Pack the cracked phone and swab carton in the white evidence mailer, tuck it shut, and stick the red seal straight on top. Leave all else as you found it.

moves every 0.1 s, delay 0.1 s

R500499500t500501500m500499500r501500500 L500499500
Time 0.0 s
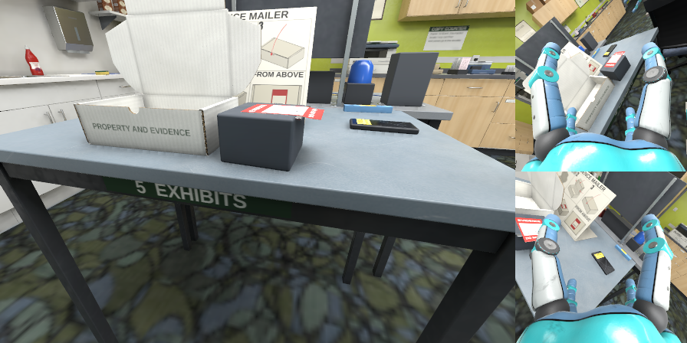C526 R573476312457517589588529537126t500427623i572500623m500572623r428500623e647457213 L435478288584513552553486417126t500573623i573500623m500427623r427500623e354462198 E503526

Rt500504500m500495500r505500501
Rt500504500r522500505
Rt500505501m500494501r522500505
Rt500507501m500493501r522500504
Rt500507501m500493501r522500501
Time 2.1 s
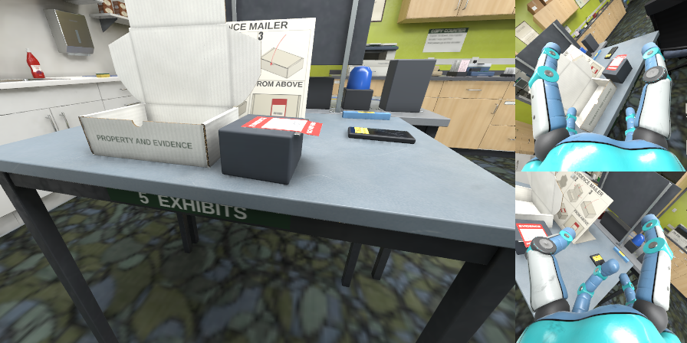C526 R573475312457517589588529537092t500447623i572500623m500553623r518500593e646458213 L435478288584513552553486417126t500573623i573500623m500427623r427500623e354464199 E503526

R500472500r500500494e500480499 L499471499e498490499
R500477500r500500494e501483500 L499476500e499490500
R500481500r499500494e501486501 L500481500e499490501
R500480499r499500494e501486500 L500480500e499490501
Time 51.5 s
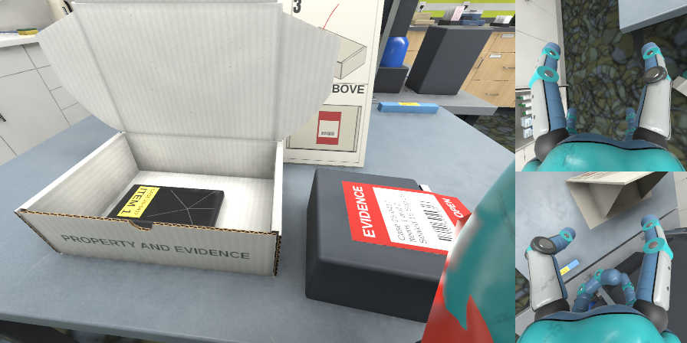C538 R579489379446583484472500596092t500447623i572500623m500553624r517500579e617448316 L375528239470574559589500545126t500573623i573500623m500427623r427500623e432544187 E458538

R539538514501496499500
R528529511
R514518506501500500500
R508513503501501500500
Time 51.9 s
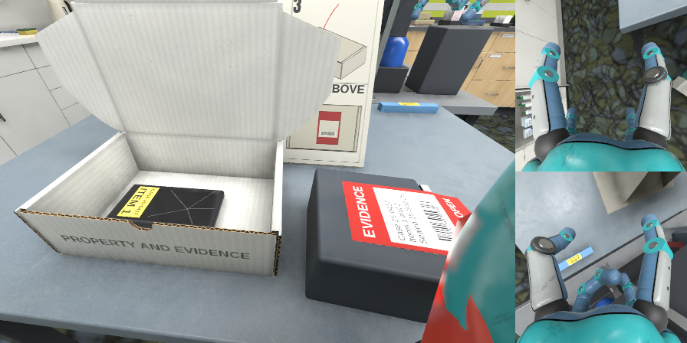C538 R594504384447583482467500594092t500447623i572500623m500553624r517500579e608446324 L375528239470574559589500545126t500573623i573500623m500427623r427500623e432544187 E458538

R507511502
R507512503500502500500
R507513503
R508512502500502500500
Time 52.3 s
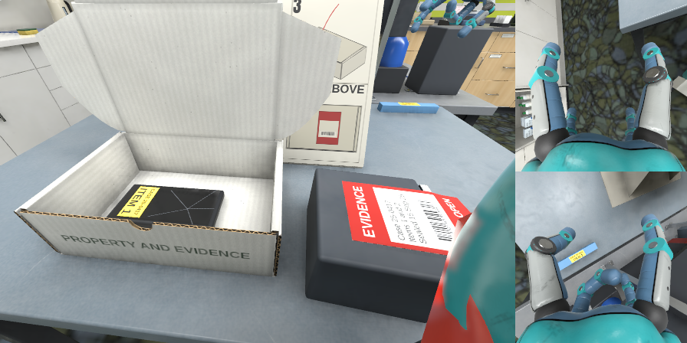C538 R597509386447583483468499595092t500447623i572500623m500553624r517500579e606449327 L375528239470574559589500545126t500573623i573500623m500427623r427500623e432544187 E458538

R508512502500502500500
R507517501500504500500
R505523501499507500500
R504525501500508500500
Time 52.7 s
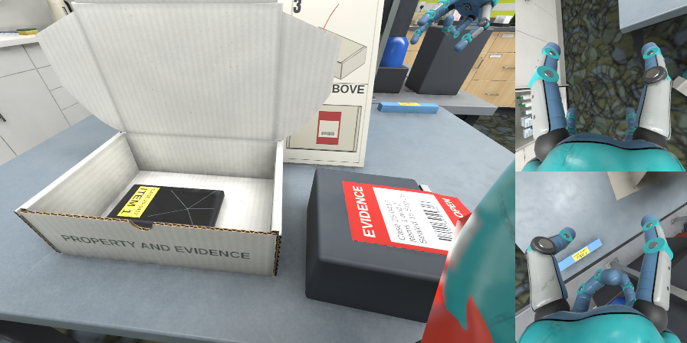C538 R600517387446583485473499596092t500447623i572500623m500553624r517500579e607455328 L375528239470574559589500545126t500573623i573500623m500427623r427500623e432544187 E458538

R504525501500508500500
R503528501500510500500
R503536501500513500500
R503542501500515500500
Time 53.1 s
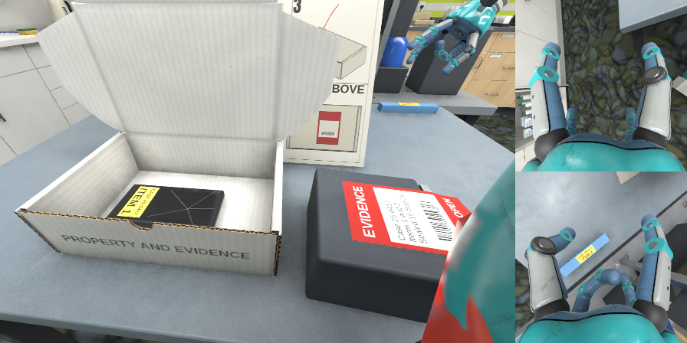C538 R601528388445583492485500599092t500447623i572500623m500553624r517500579e610462327 L375528239470574559589500545126t500573623i573500623m500427623r427500623e432544187 E458538

R503538500500514501500
R502528501501511500500
R502515500501506500500
R500504500
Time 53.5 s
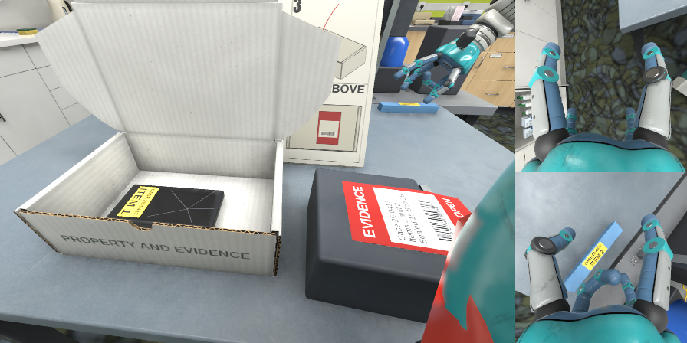C538 R602544389444583503505500600092t500447623i572500623m500553624r517500579e614470324 L375528239470574559589500545126t500573623i573500623m500427623r427500623e432544187 E458538

hold
hold
hold
R500501500
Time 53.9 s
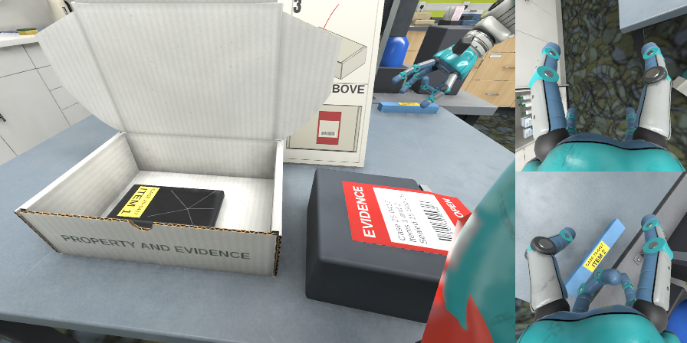C538 R602546389444583504506500600092t500447623i572500623m500553624r517500579e614471324 L375528239470574559589500545126t500573623i573500623m500427623r427500623e432544187 E458538

R500503500
R500505500500501500500
R499505500e502508498
R499505500
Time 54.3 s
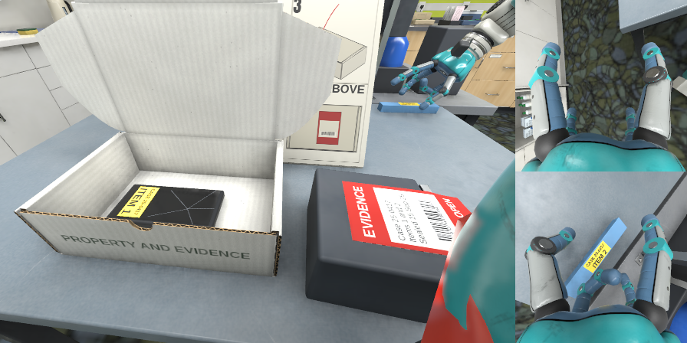C538 R602547389444583504507500600092t500447623i572500623m500553624r517500579e614472324 L375528239470574559589500545126t500573623i573500623m500427623r427500623e432544187 E458538

R501505500
R500504500
R500504500
R500504500
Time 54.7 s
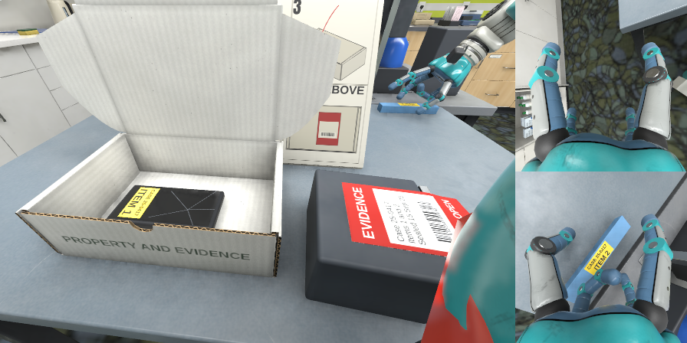C538 R602550389444583504507500600092t500447623i572500623m500553624r517500579e614476324 L375529239470574559589500545126t500573623i573500623m500427623r427500623e432544187 E458538

R500505499
R500505499
R500505500e500509499
R500504500e500508500
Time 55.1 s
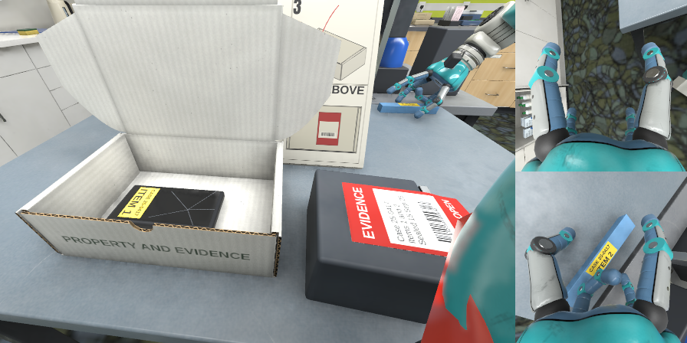C538 R602553389444583504507500600092t500447623i572500623m500553624r517500579e614478324 L375529239470574559589500545126t500573623i573500623m500427623r427500623e432544187 E458538

R500498499r501500501e500498501
R500498499r500500503
hold
Rr500500501
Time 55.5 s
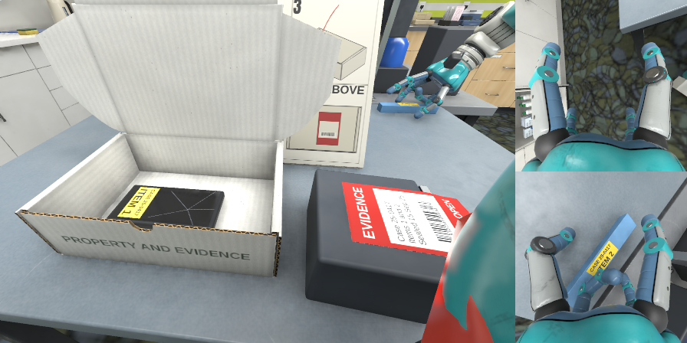C538 R602553389444583504507500600092t500447623i572500623m500553624r518500579e614478324 L375529239470574559589500545126t500573623i573500623m500427623r427500623e432544187 E458538

Rr499500500
Rr499500499
R500498500r499500499
Rr499500499
R500497500
hold
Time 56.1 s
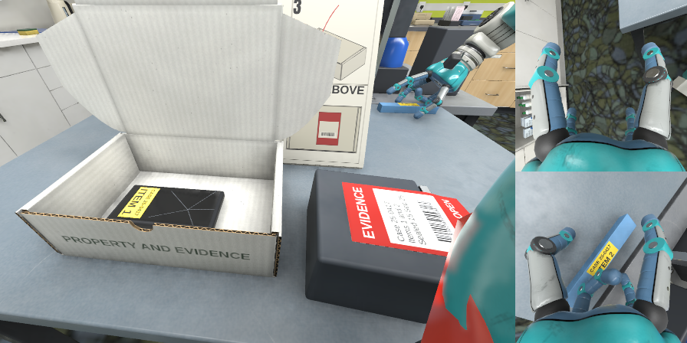C538 R602553389444583504507500600092t500447623i572500623m500553624r517500579e614478324 L375529239470574559589500545126t500573623i573500623m500427623r427500623e432544187 E458538

Rr501500501
hold
hold
Rt500517500m500485500
Rt500525502m500484502
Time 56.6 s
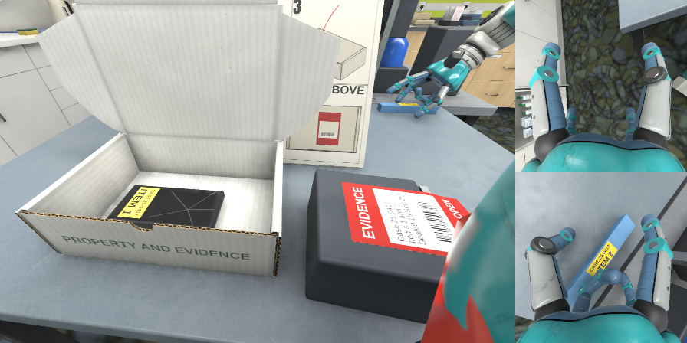C538 R602552390444583504507500600092t500448623i572500623m500553624r517500579e614478324 L375529239470574559589500545126t500573623i573500623m500427623r427500623e432544187 E458538

Rt500524501m500489503
Rt500521499m500490503
Rm500488501
Rm500485500
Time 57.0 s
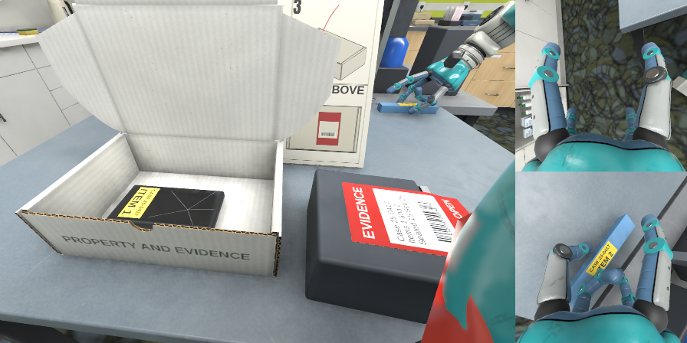C538 R602552390444583504507500600047t500477624i572500623m500537627r518500579e614478324 L375529239470574559589500545126t500573623i573500623m500427623r427500623e432544187 E458538

Rm500484499
Rm500485498
Rm500485497
Rm500490497
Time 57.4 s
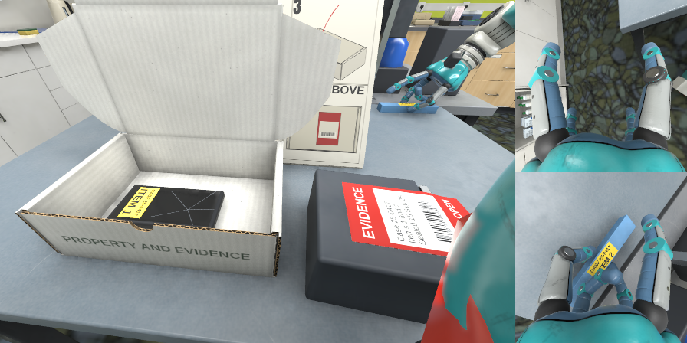C538 R602552390444583504507500600025t500481623i572500623m500520626r518500579e614478324 L375529239470574559589500545126t500573623i573500623m500427623r427500623e432544187 E458538

Rm500493498
Rt500502499m500491496
Rt500503499m500489495
R501495500t500505498m500487493e502501497 L500495500e501496500
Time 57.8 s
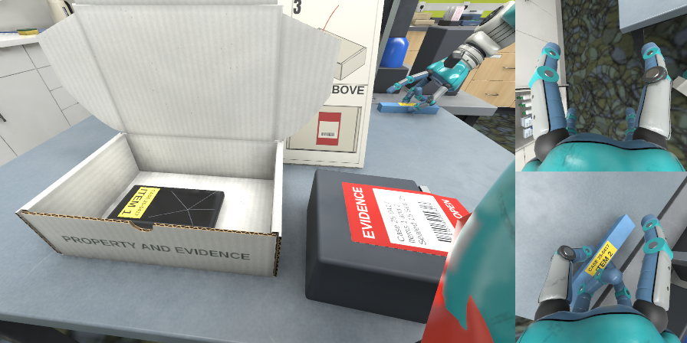C538 R602552390444583504507500600021t500480624i572500623m500514624r518500579e614478324 L375529239470574559589500545126t500573623i573500623m500427623r427500623e432544187 E458538

R501489499t500507498m500486493e504499495 L500488500e501490501
R501482499t500509497m500486492e504493494 L501482499e502483501
R500477499t500511496m500486492e504488495 L501477499e501479502
R500472499e505484494 L500472500e497476503
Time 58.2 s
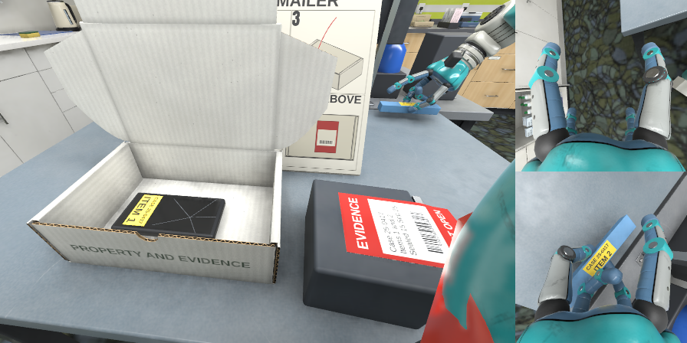C538 R602552390444583504507499600019t500479624i572500623m500512623r518500579e615480322 L375528239470574559589500545126t500573623i573500623m500427623r427500623e432544187 E458538

R500475499e503485496 L500474500e498477502
R501476500e502486497 L500476500e500478502
R501478500e501486497 L500478500e501479501
R500479499e501486498 L501478500e501480500
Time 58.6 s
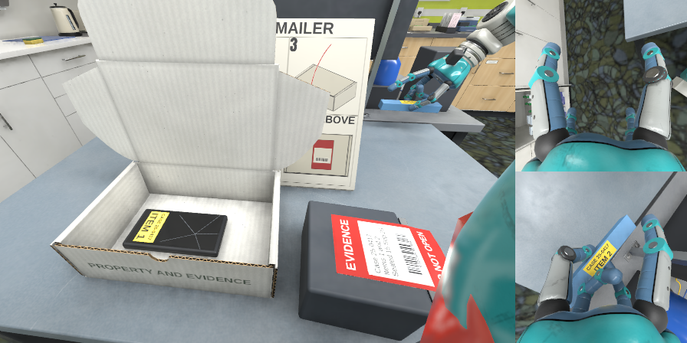C538 R602551390444583504507499600019t500480624i572500623m500512623r518500579e617483320 L375527239470574559589500545126t500573623i573500623m500427623r427500623e432544188 E458538

R500479499e500486498 L501479499e502480500
R500479499e500487498 L500479499e502480501
R500478500e500487498 L500479500e501479501
R500479499e500488498 L500479500e501480500
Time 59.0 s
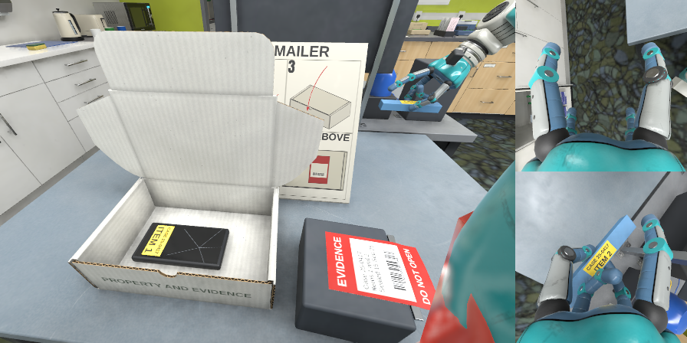C538 R602551390444583505507499600019t500480624i572500623m500512623r518500579e617486319 L375527239470574559589500545126t500573623i573500623m500427623r427500623e432544189 E458538

R500479499e499489498 L500479500e502480500
R500483499e497491499 L501482499e505480499
R500488500e496496500 L501488499e506485499
R500495500499501500500e496503500
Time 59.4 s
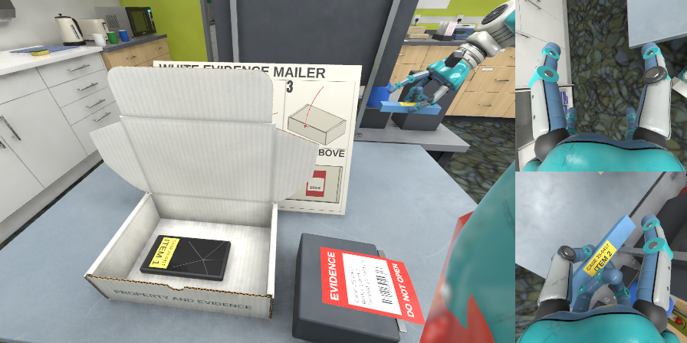C538 R602552390444583504507499600019t500480624i572500623m500512623r518500579e617491318 L375529239470574559589500545126t500573623i573500623m500427623r427500623e433545189 E458538

hold
R500498500500500500500
hold
hold
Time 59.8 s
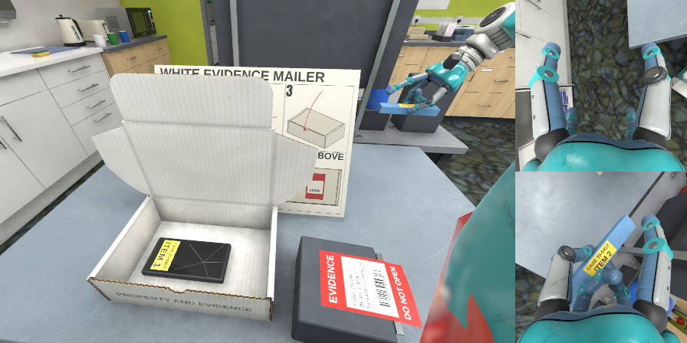C538 R602553390444583504507500600019t500480624i572500623m500512623r518500579e616493318 L375529239470575559589500545126t500573623i573500623m500427623r427500623e434544189 E458538

R497499490500499500500 L500498500
R492499478500498500500
R487499464501497500500
R481498453501497500500
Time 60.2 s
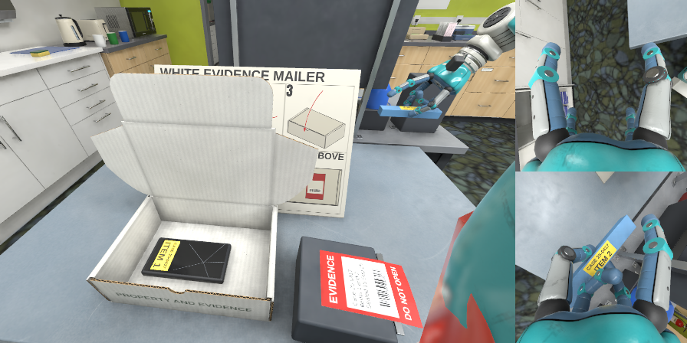C538 R600553385444583503506500600019t500480624i572500623m500512623r518500579e621492313 L375529239470575559589500545126t500573623i573500623m500427623r427500623e434544189 E458538

R477499446500496500500
R473500443500495501500e525485459
R470501442500495501500e520486463
R467501443499496501500e515488468
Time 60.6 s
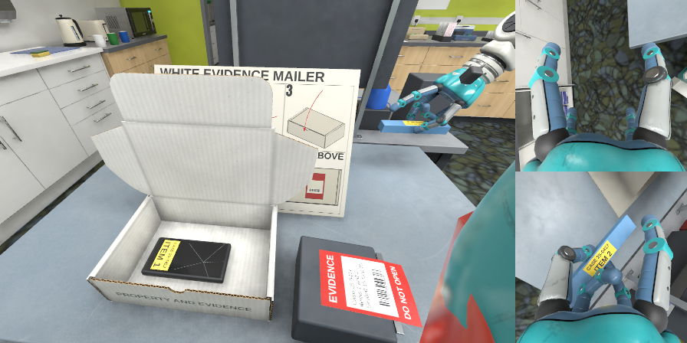C538 R589553360444583500499499600019t500480624i572500623m500512623r518500579e634485295 L375529239470575559589500545126t500573623i573500623m500427623r427500623e434544189 E458538

R465502444499496501500e511493471
R464502444500496500500e508508467
R465502447500496500500e505518467
R466502450500496501500e502518472
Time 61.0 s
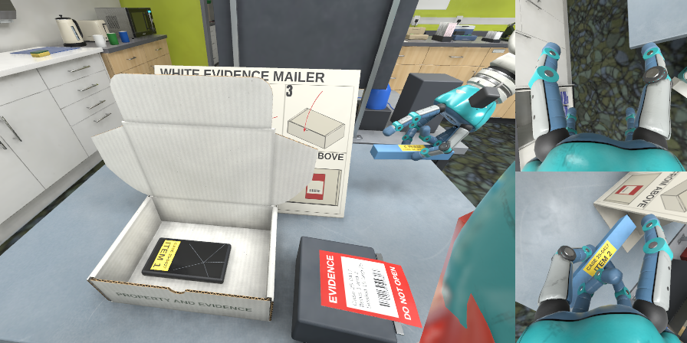C538 R574555336444583497494499600019t500480624i572500623m500512623r518500579e639483281 L375529239470574559589500545126t500573623i573500623m500427623r427500623e434544189 E458538

R473501460e500516477
R481500473499498500500e499512486
R490500485
hold
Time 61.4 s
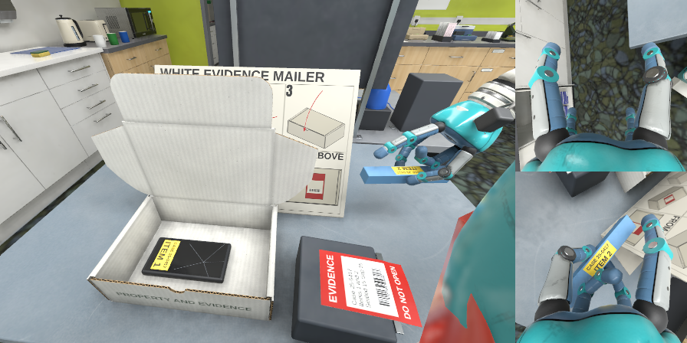C538 R564556321444583495490500600019t500480624i572500623m500512623r518500579e639490272 L375529239470574559589500545126t500573623i573500623m500427623r427500623e434544189 E458538

hold
hold
R500499500
R499499501 B500500499
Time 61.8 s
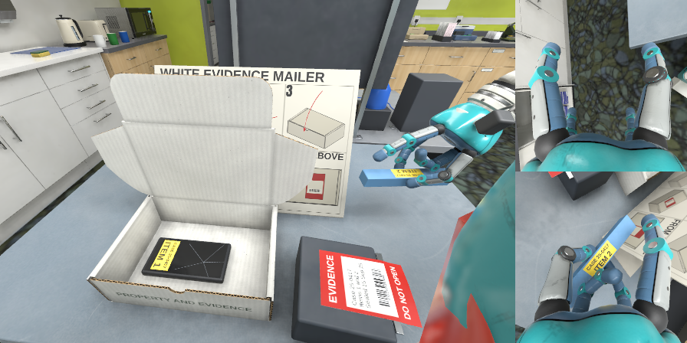C538 R563556320444583494490500600019t500480624i572500623m500512623r518500579e639490271 L375529239470574559589500545126t500573623i573500623m500427623r427500623e434544189 E458538

L500499501 B500500497
R499499501500499500500 L501499502 B500500495
R499499501 L501499504500501500500 B499500492
R498499501 L501498504 B499500490
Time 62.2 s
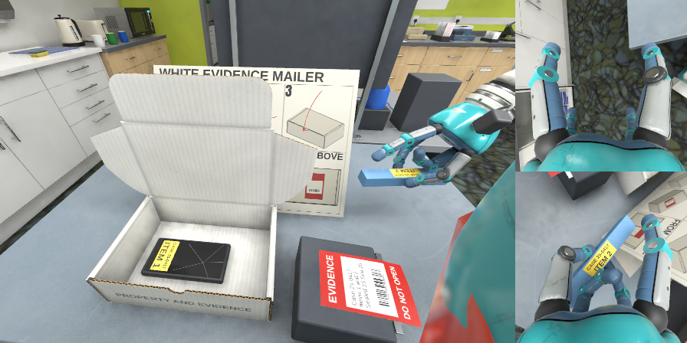C538 R563556320444583494489500599019t500480624i572500623m500512623r518500579e639491272 L376529240470575559589500545126t500573623i573500623m500427623r427500623e434544189 E458538

R498498500 L502498503500501500500 B500500489
R496498502501499500500 L502498503500501500500 B500499488
R493499504500498500500 L502499504 B499499487
R492499505500497500500 L501499503 B499499486
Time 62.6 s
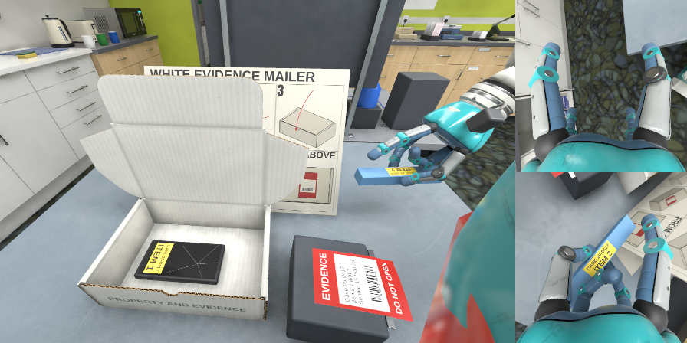C538 R561556321444583494488500599019t500480624i572500623m500512623r518500579e639491274 L376529241471575560590500544126t500573623i573500623m500427623r427500623e434544190 E458538

R492499504 L502499502500501500500 B499498485
R491499504500498500500 L502498502 B499498484
R490499505500497500500 L502498502 B499497482
R489499506500497501500 L502499504 B499497480
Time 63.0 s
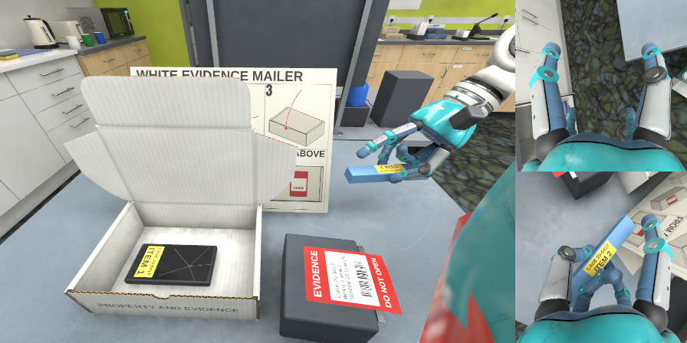C538 R557556324445583491485500599019t500480624i572500623m500512623r518500579e637493280 L376529243471575560590500543126t500573623i573500623m500427623r427500623e434544190 E458538

R488499506500497501500 L501499505500501500500 B498497479
R487499506500497500500 L501499504 B498496478
R486498506500496500500 L502499502 B499496476
R485498507500496500500 L502499502 B499495476
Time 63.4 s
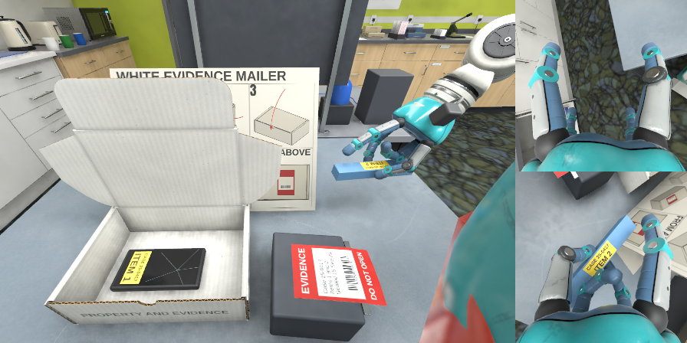C538 R552556326445583489481500598019t500480624i572500623m500512623r518500579e635495285 L377529244472575560591500542126t500573623i573500623m500427623r427500623e434544191 E458538

R484499508500496500500 L501499503500501500500 B498495476
R483499507500496500500 B498495474
R483499506500496500500 L501499502 B498494473
R482499507500496500500 L502499502 B497493474
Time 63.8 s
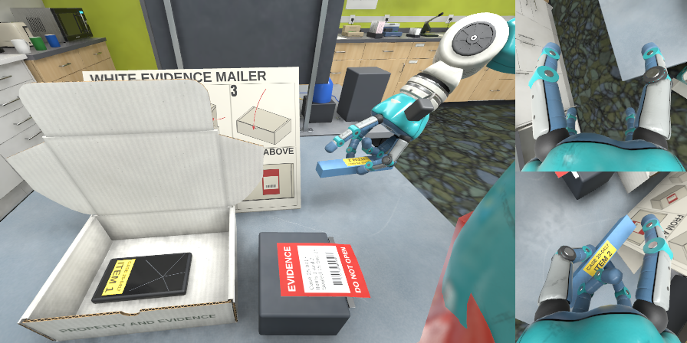C538 R545556329446583485474500597019t500480624i572500623m500512623r518500579e630497295 L377529246472575561591500541126t500573623i573500623m500427623r427500623e434544191 E458538

R481499507500495500500 L502499502 B497493474
R481498506500495500500 L501499501 B497492472
R482498506500496500500 L501499503 B497492472
R481499506500496500500 B497491472
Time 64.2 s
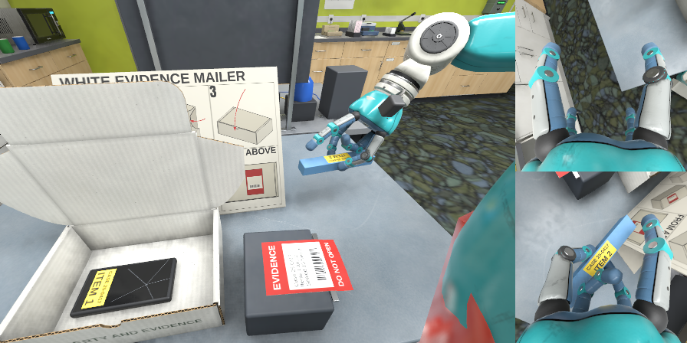C538 R537556332447583482467500594019t500480624i572500623m500512623r518500579e625500303 L378529246472575561591500541126t500573623i573500623m500427623r427500623e434544192 E458538

R480499505500495500500 L502498502 B497491471
R480499505500495500500 B496490472
R479499505500495500500 L501499500 B496489473
R480498504500495500500 B497489471
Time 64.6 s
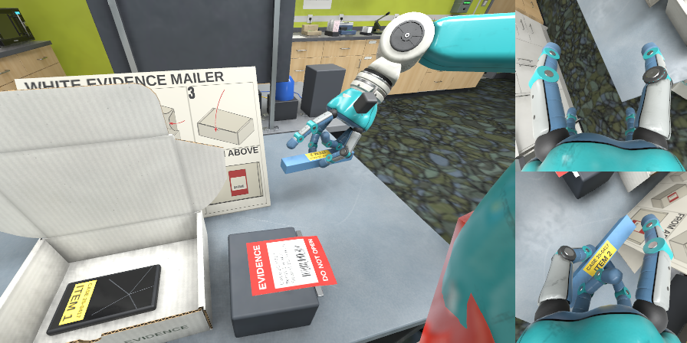C538 R528556334449583478461500592019t500480624i572500623m500512623r518500579e618503310 L379529247472575560591500541126t500573623i573500623m500427623r427500623e435543192 E458538

R481498504500495501500 L502499501 B497488472
R480499504500495501500 L501499500 B496487475
R479499503500495500500 L501499498 B496486476
R481498502501495500500 B496485474
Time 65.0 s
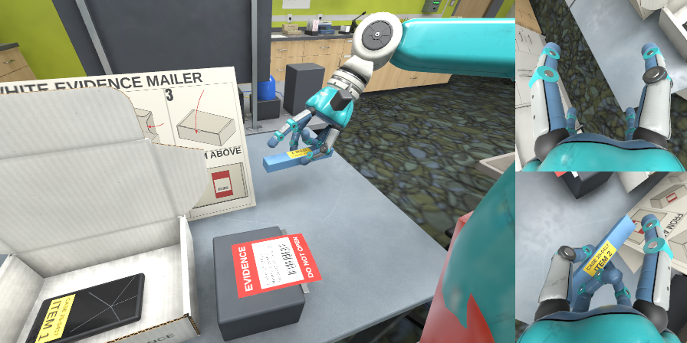C538 R521556336450582474455500589019t500480624i572500623m500512623r518500579e611507315 L379529247472575560591500541126t500573623i573500623m500427623r427500623e435544192 E458538

R482499502500496500500 L502498500 B496485477
R482499502500496500500 L501499500 B495484477
R483499502500496500500 L501499499 B495483478
R484498500500496500500 B496483477
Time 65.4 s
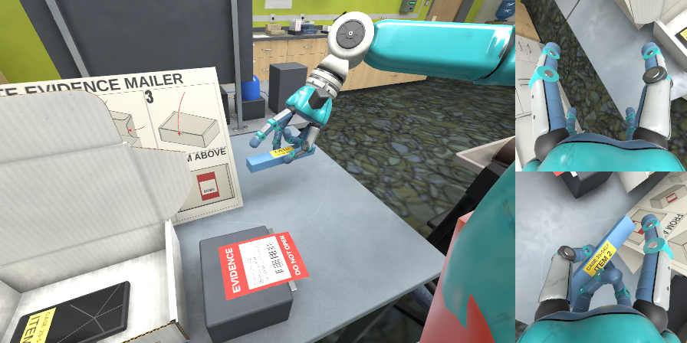C538 R512556337452583471449500586019t500480624i572500623m500512623r518500579e603510320 L379529247472575560591500541126t500573623i573500623m500427623r427500623e435544192 E458538

R486498500500497500500 L502498499 B496482480
R485499501500496500500 L501499499500499500500 B496481484
R485499501500496500500 L501499497 B495481483
R487498499501497500500 L502498496500499500500 B495480485
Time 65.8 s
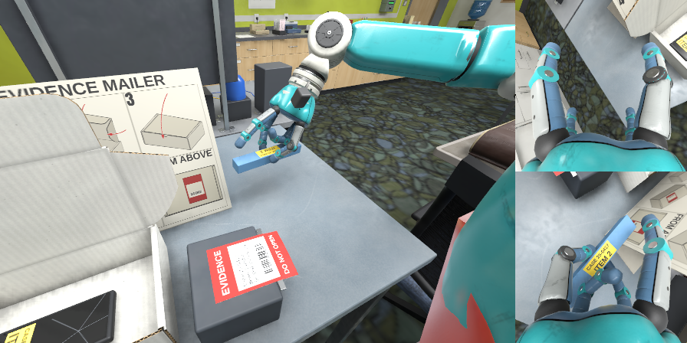C538 R506556337454583468444500583019t500480624i572500623m500512623r518500579e596512323 L380529247472575560591500542126t500573623i573500623m500427623r427500623e436544192 E458538

R489498499501497500500 L502498496 B496479484
R491499500500497500500 B496479487
R489499500499497500500 L500499498500499500500 B495478492
R489498499500498500500 L500499495 B495478491
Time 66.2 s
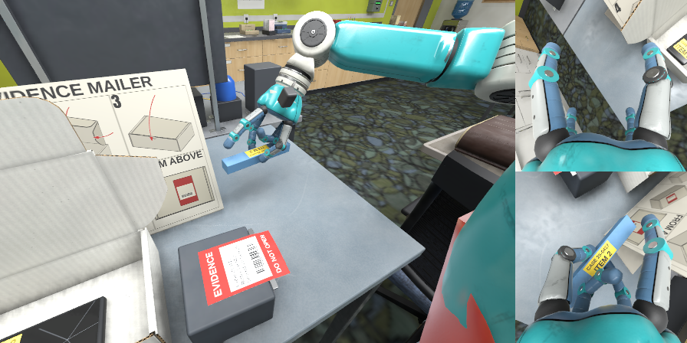C538 R500556337455583467440500580019t500480624i572500623m500512623r518500579e590513326 L380529246471575560591500542126t500573623i573500623m500427623r427500623e436544192 E458538

R493498498 B496478490
R496499499500499500500 B496477494
R495499500500498500500 L500499497500499500500 B495477498
R494498499500498500500 L500499495500498500500 B495477499
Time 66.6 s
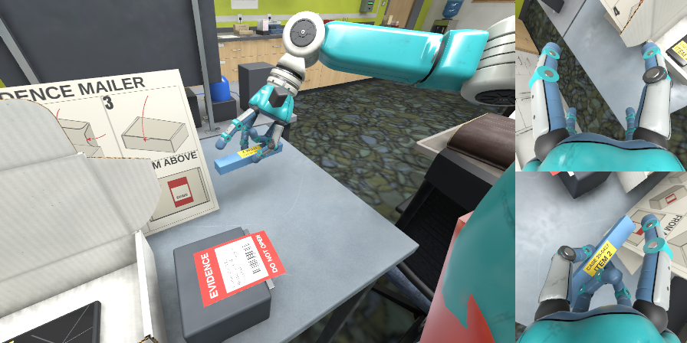C538 R496556337456583465438500578019t500480624i572500623m500512623r518500579e586514327 L380529245471575560590500543126t500573623i573500623m500427623r427500623e436544191 E458538

R494498498500498500500 L500499495
R495499501 B494476499
R495499503 L501498498 B492476499
R495498504 L501498498 B489477496
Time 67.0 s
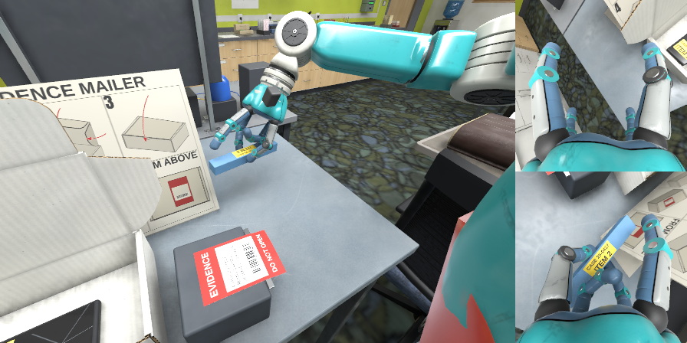C538 R494556337457583464436500577019t500480624i572500623m500512623r518500579e584515327 L380529243470575559589500545126t500573623i573500623m500427623r427500623e437544191 E458538

R496498505 L502498500 B486477494
R497498507 L502498504500501500500 B484478486
R500498509500502500500 L503498509500502500500 B483479480
R500499511 L502499510500503500500 B482479477
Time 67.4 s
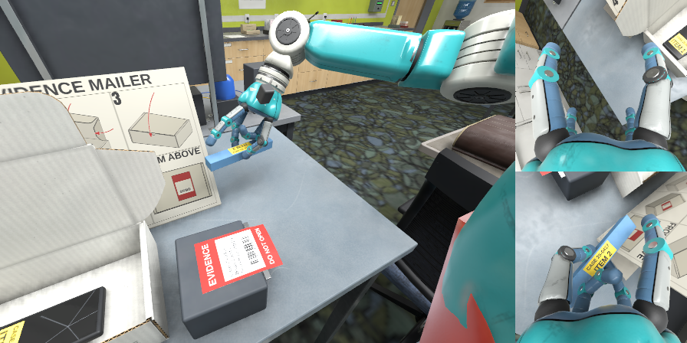C538 R492556341457583464436500577019t500480624i572500623m500512623r518500579e580514329 L380529245471575560590500544126t500573623i573500623m500427623r427500623e436544192 E458538

R497499512500502500500 L502499508 B481480476
R494498511 L501498505501501500500 B480480475
R492498510 L501499503501501500500 B480480474
R492499509 L501499501 B481480474
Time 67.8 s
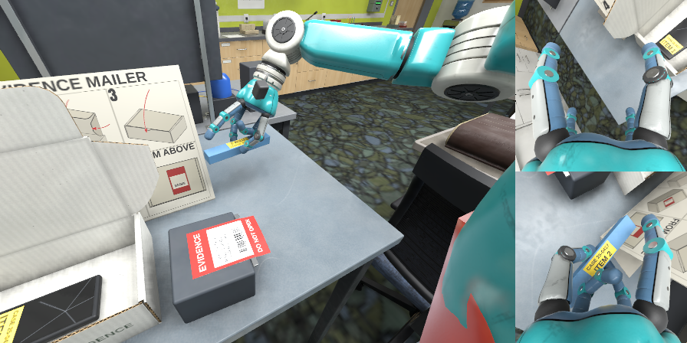C538 R490556346456583465438500578019t500480624i572500623m500512623r518500579e577514331 L381529248472574561591500542126t500573623i573500623m500427623r427500623e436544194 E458538

R492499509 L500499501 B481481473
R492499509 B482481472
R494498508 L501498501 B485481472
R495499506 B487481473
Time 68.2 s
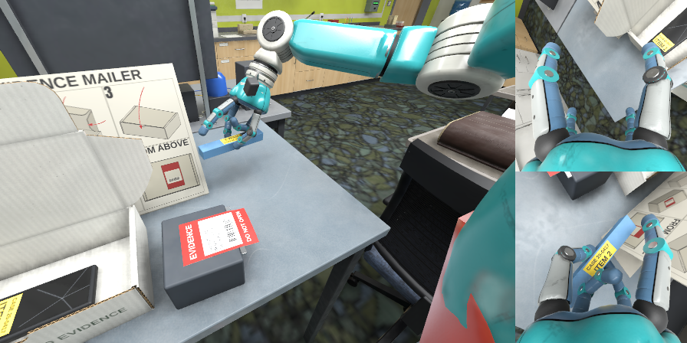C538 R486556350456583465438500578019t500480624i572500623m500512623r518500579e572513332 L380529248472574561591500541126t500573623i573500623m500427623r427500623e436544193 E458538

R494499504 L500499498 B489481477
R492498501501499500500 L499499494 B491480481
R492498499501498500500 L499498492500499500500
R491499498500498500500 L499499490500498500500
